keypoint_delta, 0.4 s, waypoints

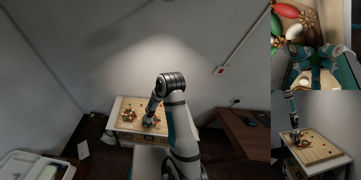R 127 895 409, 1 100 0, -95 1 -30, 22, tips 0 -19 146, 18 -6 146, 11 16 146, -11 15 146, -18 -6 146. Base. Camera 953, 0 71 70, 100 0 0

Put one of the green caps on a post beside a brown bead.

R500504500486501495514501504t500505498i492503496m495494496r505494496l507502496
